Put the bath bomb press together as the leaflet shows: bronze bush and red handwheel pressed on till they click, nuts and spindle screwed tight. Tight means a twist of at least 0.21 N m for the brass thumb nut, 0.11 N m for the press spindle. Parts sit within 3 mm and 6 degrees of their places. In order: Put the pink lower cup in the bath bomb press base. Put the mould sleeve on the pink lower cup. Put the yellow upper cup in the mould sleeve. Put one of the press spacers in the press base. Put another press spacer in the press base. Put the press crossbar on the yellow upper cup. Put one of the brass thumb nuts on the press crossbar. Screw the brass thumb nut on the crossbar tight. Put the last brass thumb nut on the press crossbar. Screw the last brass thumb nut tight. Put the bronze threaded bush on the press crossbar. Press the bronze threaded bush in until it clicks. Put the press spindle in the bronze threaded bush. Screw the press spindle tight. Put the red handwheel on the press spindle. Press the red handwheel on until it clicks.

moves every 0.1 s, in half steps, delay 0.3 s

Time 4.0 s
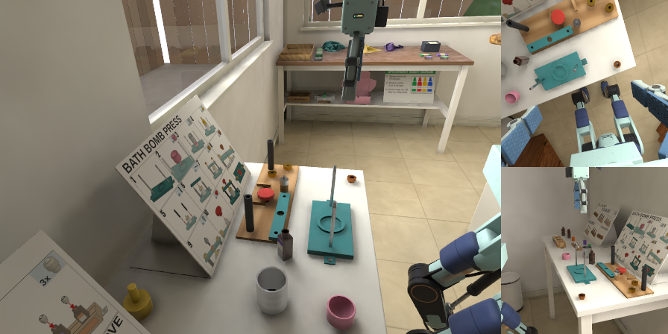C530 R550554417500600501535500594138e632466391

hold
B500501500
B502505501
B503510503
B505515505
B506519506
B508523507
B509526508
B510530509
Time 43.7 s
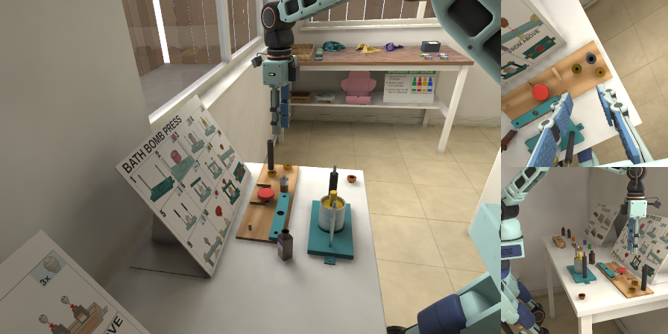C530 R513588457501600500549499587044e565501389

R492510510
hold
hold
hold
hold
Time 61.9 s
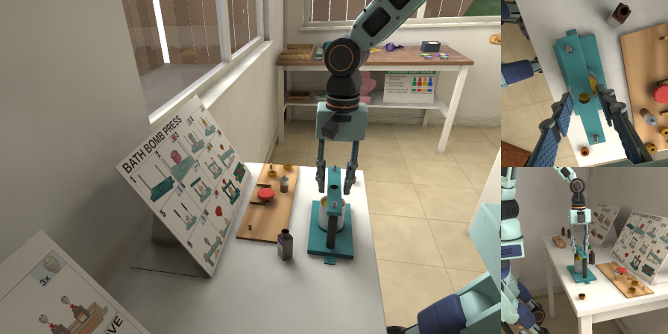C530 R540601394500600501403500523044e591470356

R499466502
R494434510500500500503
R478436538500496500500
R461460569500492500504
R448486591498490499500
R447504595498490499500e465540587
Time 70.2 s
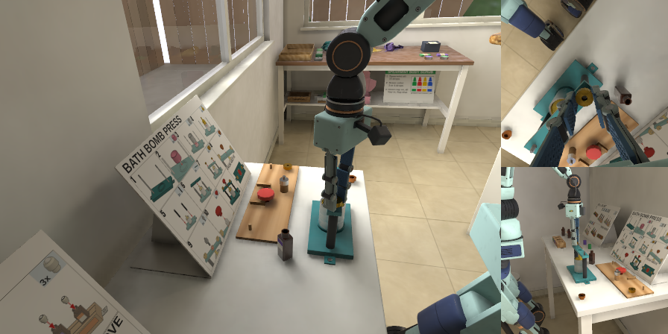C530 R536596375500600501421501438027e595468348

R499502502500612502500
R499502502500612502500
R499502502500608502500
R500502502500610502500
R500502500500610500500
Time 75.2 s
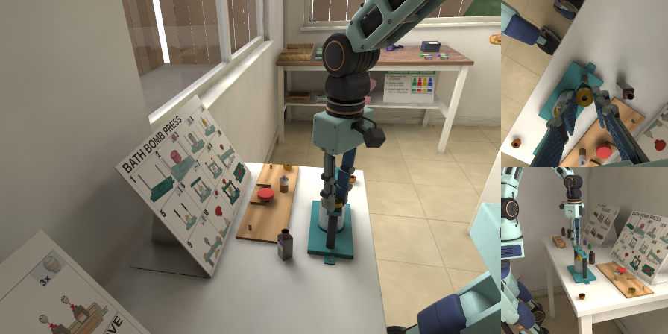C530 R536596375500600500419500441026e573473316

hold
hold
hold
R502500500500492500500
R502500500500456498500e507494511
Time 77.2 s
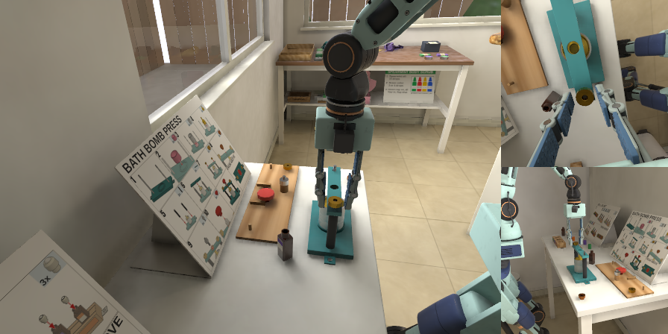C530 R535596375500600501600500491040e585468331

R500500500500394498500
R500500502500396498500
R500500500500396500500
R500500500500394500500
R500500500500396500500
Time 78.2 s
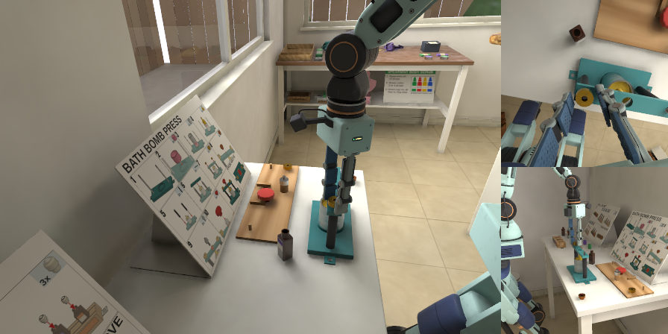C530 R535596375499600501467499595040e588467336

R500500502500396500500
R500500500500394500500
R498500500500396500500
R500500500500394500500
R500500500500394500500
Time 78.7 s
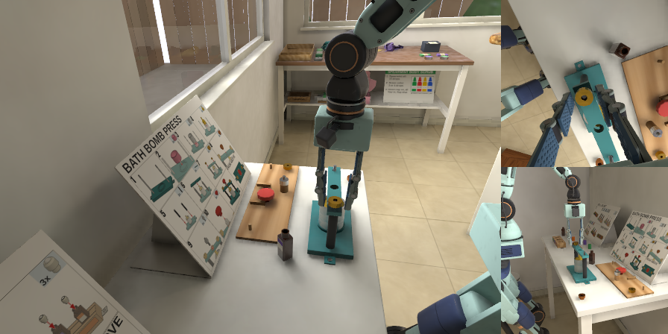C530 R536596376500600501403500523040e589467338

R500500500500402500500e497500497
R498500500500440500500
R500500498500480500500
hold
R500500500500500500460
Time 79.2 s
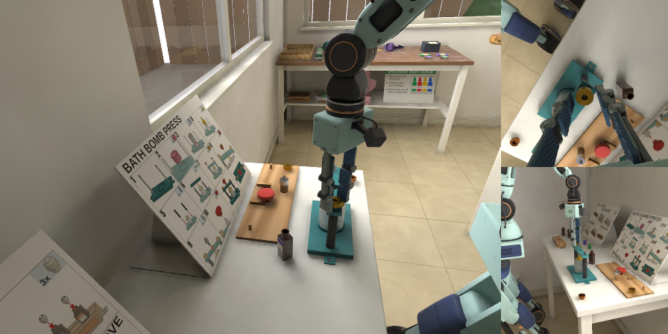C530 R535596376500600500423500436040e589467338

hold
hold
hold
hold
hold
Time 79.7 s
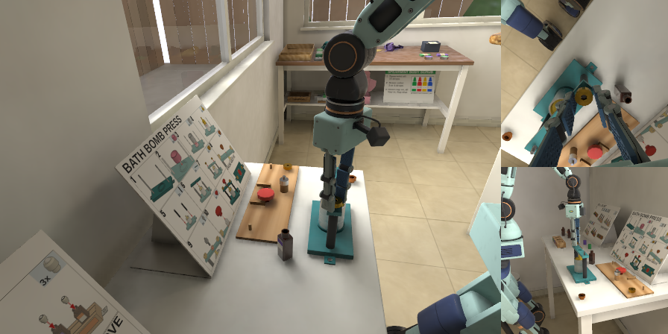C530 R535596376500600500426500433028e589467338

R500500500500508500500
R500500500500546500500
R500500500500588500500
R500500500500608500500
R500500500500610500500
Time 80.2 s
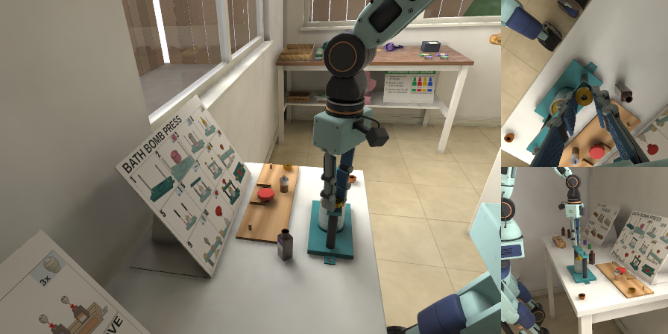C530 R535596376500600500422500438026e589467338

R500500498500612500500
R500500498500612500500
R500500498500612502500
R500500498500610502500
R498500499500610502500
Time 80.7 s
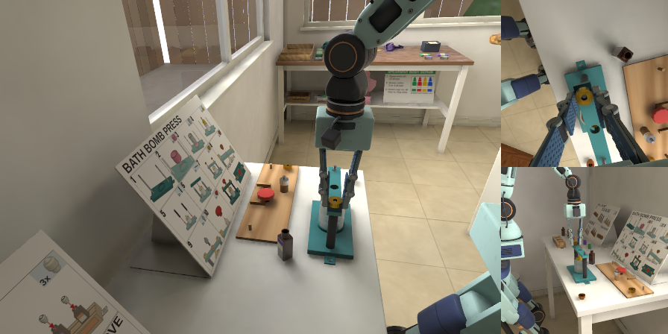C530 R536596376500600501406500533026e588467337

R498500499500610502500
R498500499500610502500
R498500499499612502500
R498500499499610502500
R498500499500612502500
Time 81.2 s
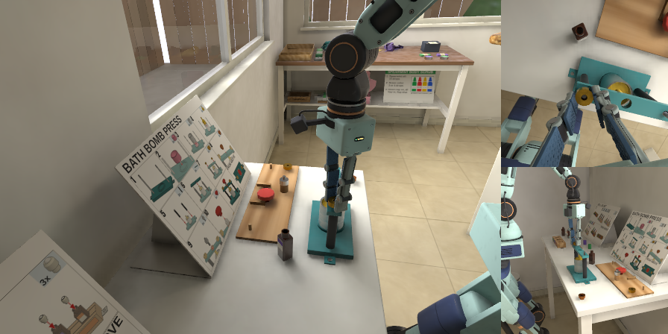C530 R536596375500600501481499598026e588467336

R496500501500610502500e493502487
R496500501500610502500
R496500501500612502500
R498500500500610502500
R498500500500610502500
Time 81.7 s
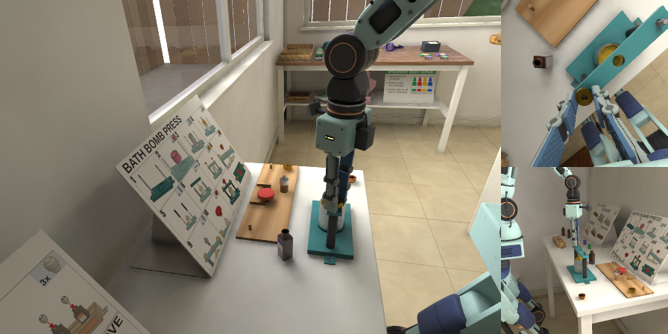C530 R536596375500600501576499565026e587467334

R498500500500612502500
R499500502500612502500
R499500502500608502500
R499500502500610502500e489504478
R500500502500610502500
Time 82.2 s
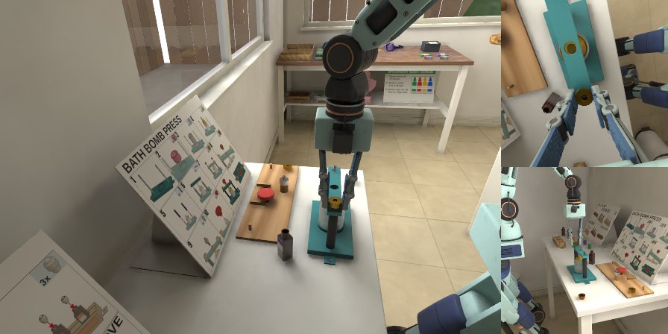C530 R535597375500600501594500467026e584468331

R500500502502612501500
R500500502502612500500
R500500500500612500500
R502500500500610500500
R502500500500612500500e463520447
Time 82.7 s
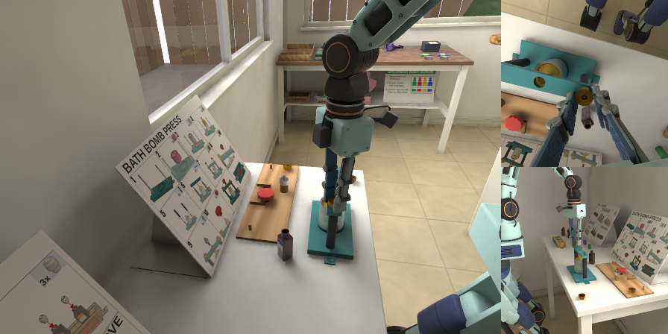C530 R535597375500600500519500402026e581469326

R502500500500604500500e443538425
R500500500500564500500
hold
hold
Re491508488
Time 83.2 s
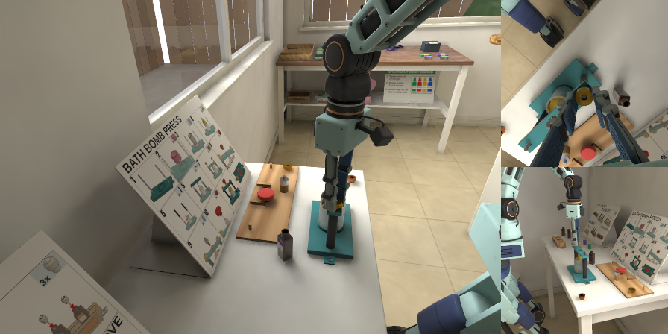C530 R535597375499600500429500430026e571475313

R500500500500500500513
hold
hold
hold
R500500500500492500500
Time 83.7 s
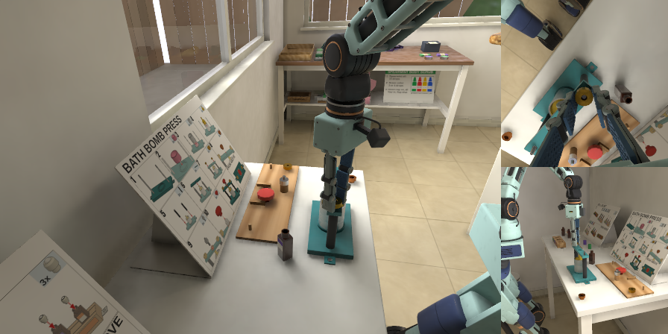C530 R535597375499600501426500433031e568477310

R500500500500454498500
R500500500501414498500
R500500500500396500500
R500500500500390500500
R500498500500392500500
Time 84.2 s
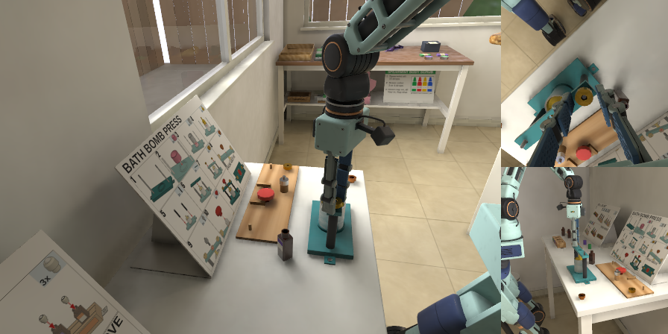C530 R535597375500600500444501417040e569476312

R500498498500390500500
R500500500500394500500
R500500500500392500500
R500500500500392500500
R502500500500392500500
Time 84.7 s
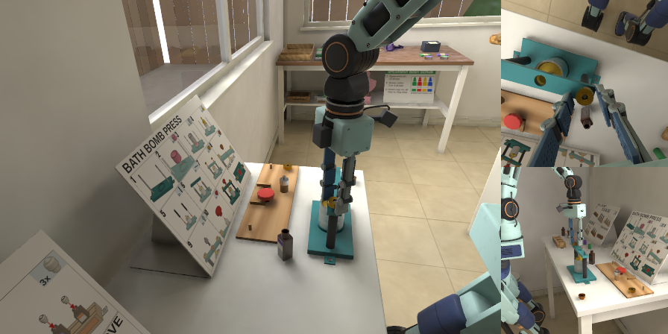C530 R535597375500600501542501409040e579470323

R502500500500394498500
R500500498500394500500
R500500500500392500500
R500500500502392500500
R500500500502392500500
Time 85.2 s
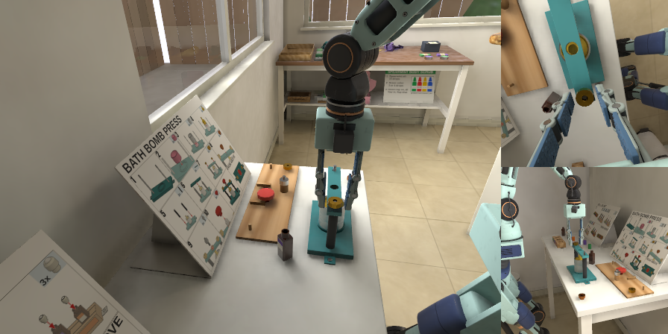C530 R535597375500600501599500489040e584468330

R500500500500392498500
R500500502500390498500
R500500500500392500500
R500500500500394500500
R500500500500392500500
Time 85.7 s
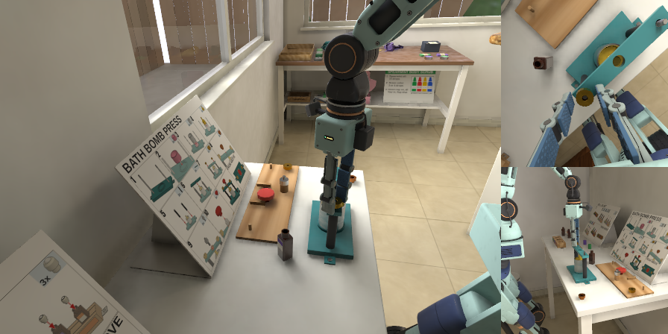C530 R535597375500600501560499580040e586468334

R500500500500392498500
R500500502500392498500
R500500502500390500500
R500500500500390500500
R500500500500394500500
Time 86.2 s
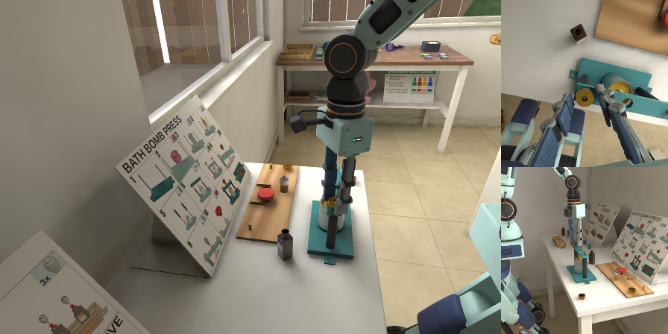C530 R535597375500600501464499593040e588468336

R498500500500392500500e498500499
R500500500500390500500
R500500500502392500500
R500500502502392500500
R500500500500398500500
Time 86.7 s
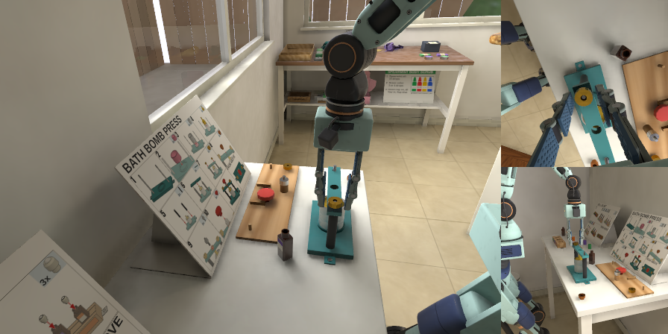C530 R535597375500600500401500517040e588468337

R500500500500436500500
R500500500500478500500
hold
R500500500500500500460
hold
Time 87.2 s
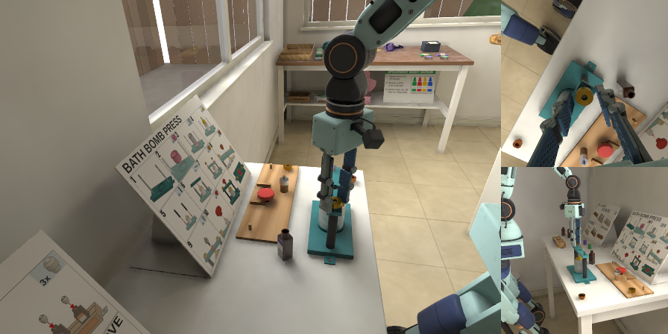C530 R535597376500600501419500442040e589467338

hold
hold
hold
hold
R500500500500508500500
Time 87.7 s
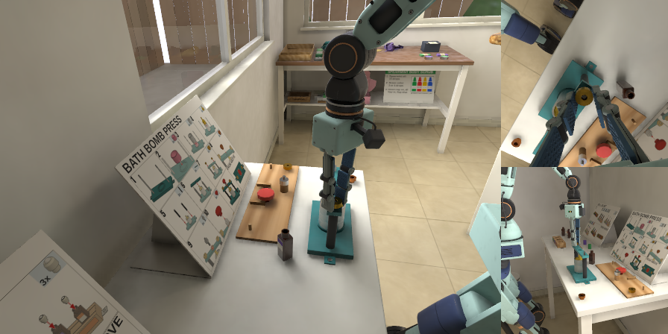C530 R535597376500600501419500441027e589467338

R500500500500546500500
R500500500500588500500
R500500500500606500500
R500500500500608500500
R500500498500610502500
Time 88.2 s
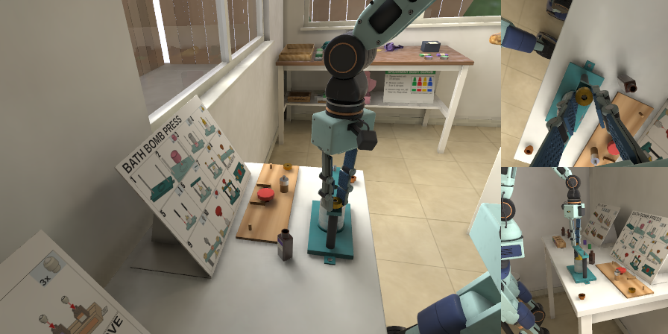C530 R535597376500600501407500463026e589467338

R500500498500610502500
R498500499499612502500
R498500499499612502500
R498500499500612502500
R498500499500610502500e493500489
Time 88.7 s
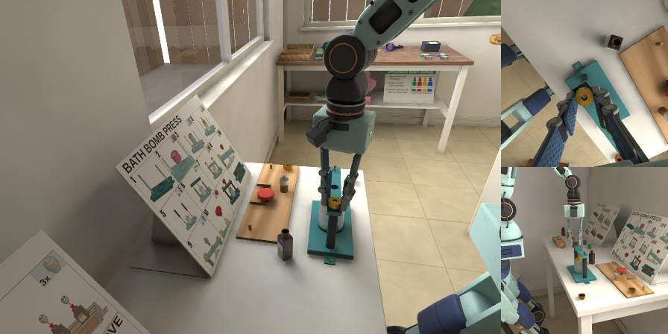C530 R536597376500600501421500561026e588467337

R498500499500610502500
R496500499500612502500
R496500499500612502500
R496500501500610502500
R496500501500608502500
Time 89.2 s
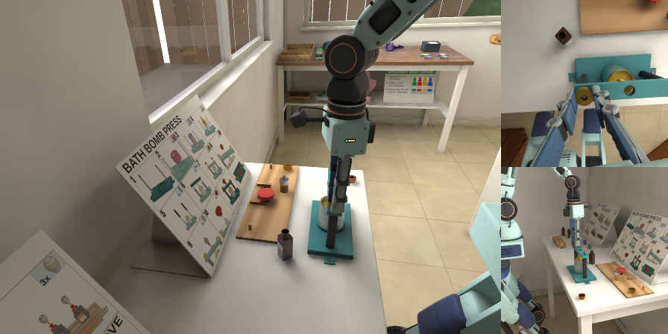C530 R536597375500600501513499599026e587467335

R496500501500612502500
R496500501500612502500
R496500501500610502500e492504483
R497500503500610502500
R497500503500612502500
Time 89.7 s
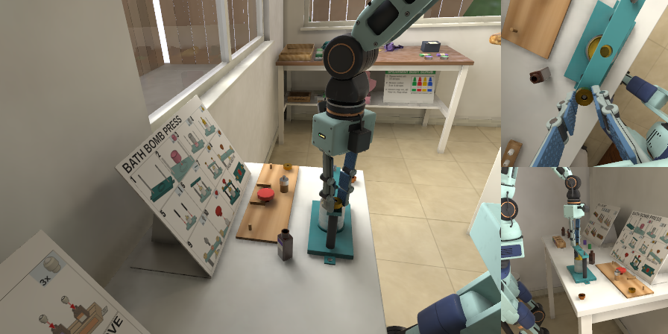C530 R536597375500600501593499538026e585468333

R499500502500610502500
R499500502502610501500
R499500502502612501500e483506471
R499500502502610501500
R499500502502610501500
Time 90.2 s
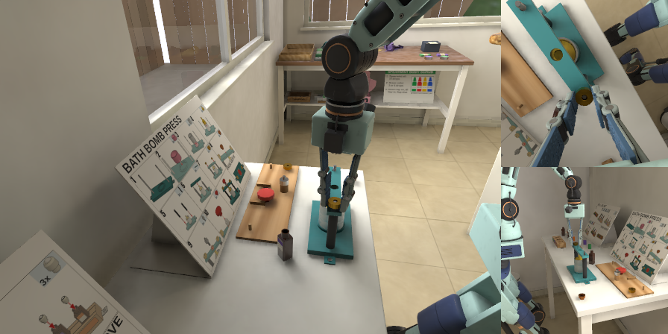C530 R535597375500600500579500439026e582469328

R500500502500610502500
R500500502500608500500
R500500502500608500500
R500500500500610500500
R500500500500602500500e442548430
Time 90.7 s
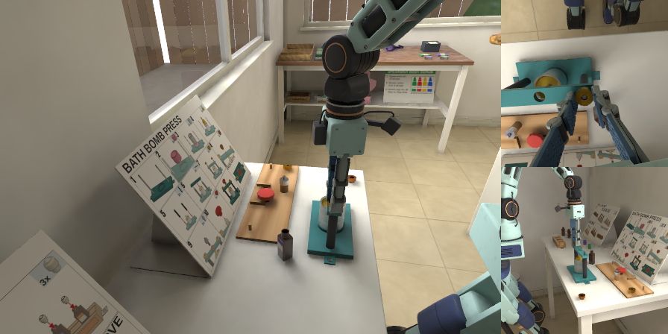C530 R535597375499600500487500401026e576471320

R500500500500564500500
hold
hold
hold
R500500500500500500513
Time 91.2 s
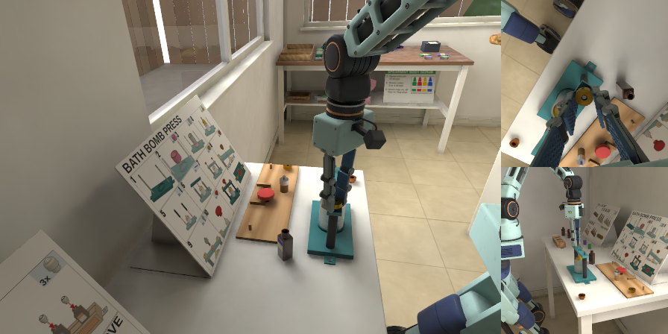C530 R535597375499600500419500441026e565480307

hold
hold
R500500500
R500500500500474498500
R500500500501430498500
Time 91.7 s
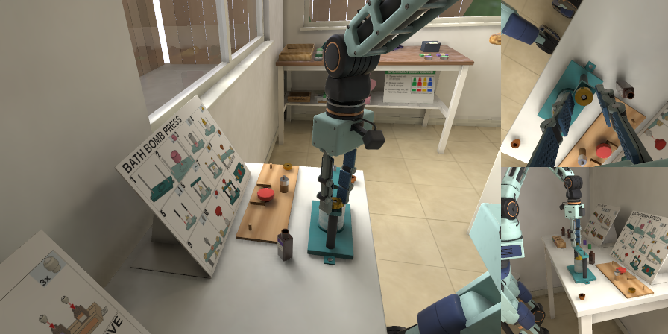C530 R535597375499600500419500441040e564480306

R500500500500402500500
R501500498500394500500
R500500500500392500500
R500498500500390500500
R500498500500390500500
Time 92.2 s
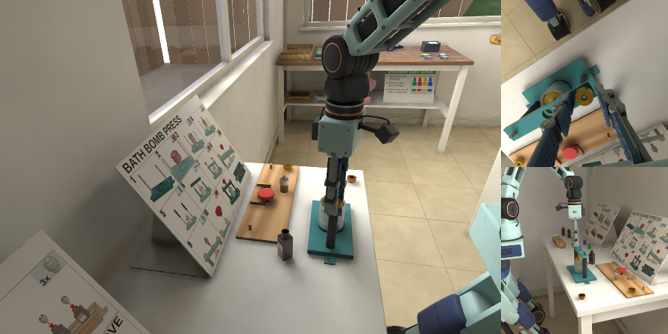C530 R535597375500600500461500408040e569476312

R500500498500390500500
R500500498500394500500
R500500500502392500500
R500500500502392500500
R500500500500390498500
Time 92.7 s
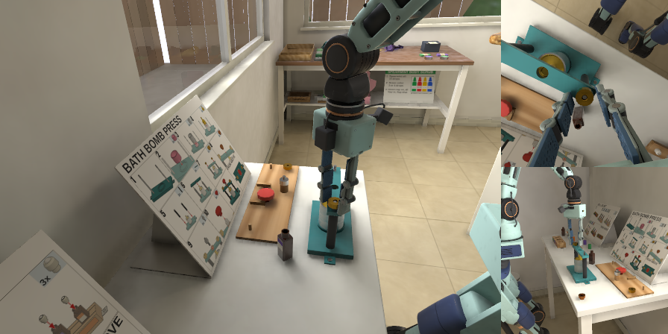C530 R535597375500600501559501419040e579470324

R500500500500390498500
R500500500500392500500
R502500500500392500500
R502500500500390498500
R500500500500392498500
